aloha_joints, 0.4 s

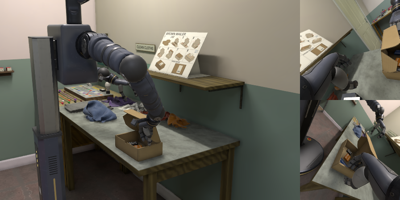R joints -1 83 -51 115 125 -26 -109, 284 -284 120, 18 12 -98, 4 99 13, 33, tips 15 23 124, 21 71 125, 4 71 125, -12 72 122, -27 74 109. L joints 6 60 -42 132 27 -27 20, 402 114 241, 30 -31 -90, -61 66 -44, 57, tips 15 -11 124, 21 -82 125, 4 -83 125, -13 -83 121, -27 -85 109. Torso joints 829. Base. Camera -382 -1458 651, 49 84 -24, 86 -50 0
[0.112, 1.042, -0.730, 2.305, 0.476, -0.473, 0.353, 0.59, 0.015, -0.011, 0.124, 0.021, -0.082, 0.125, 0.004, -0.083, 0.125, -0.013, -0.083, 0.121, -0.027, -0.085, 0.109, -0.026, 1.445, -0.883, 2.001, 2.186, -0.445, -1.907, 0.35, 0.015, 0.023, 0.124, 0.021, 0.071, 0.125, 0.004, 0.071, 0.125, -0.012, 0.072, 0.122, -0.027, 0.074, 0.109, 0.829, 0.000, 0.000, 0.000]

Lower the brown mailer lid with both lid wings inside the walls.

[0.110, 1.042, -0.729, 2.306, 0.474, -0.474, 0.354, 0.59, 0.015, -0.011, 0.124, 0.022, -0.082, 0.126, 0.004, -0.083, 0.125, -0.013, -0.083, 0.121, -0.027, -0.085, 0.109, -0.136, 1.402, -0.852, 1.987, 2.312, -0.365, -2.152, 0.35, 0.015, 0.022, 0.124, 0.021, 0.071, 0.125, 0.004, 0.071, 0.125, -0.012, 0.071, 0.122, -0.027, 0.073, 0.109, 0.829, 0.000, 0.000, 0.000]
